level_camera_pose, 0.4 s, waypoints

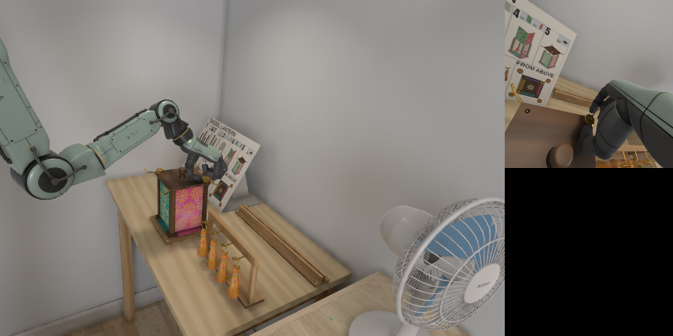R -103 468 964, 4 100 1, 98 -5 18, 18, tips 22 30 129, 23 82 130, 8 53 84, -14 50 75. Base. Camera 660, 4 39 92, 99 -10 0
R474617491504600501598495518018t500500500i500500500m500500500r500500500 B500500500

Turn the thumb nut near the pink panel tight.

R475616491503600503578495562017t500501500m499499505r500498505
